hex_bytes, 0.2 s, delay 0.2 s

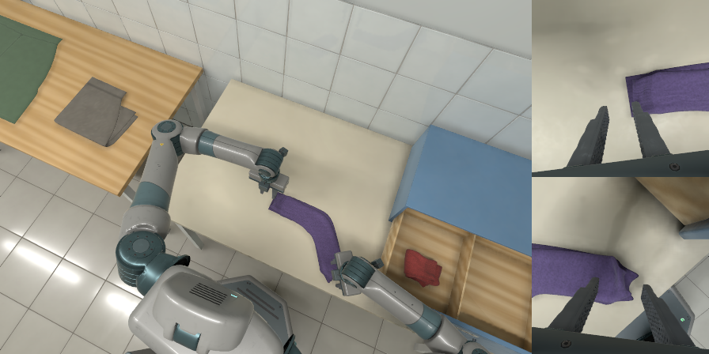R 249 1220 167, -2 99 12, 16 12 -98, 66. L 12 1191 456, 0 100 1, 90 0 -43, 36. Base. Camera 1264, 0 92 40, 100 0 0

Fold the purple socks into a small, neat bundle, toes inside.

7FD7EE8678087F97F08AE78E5B7797800800800B7B800800800
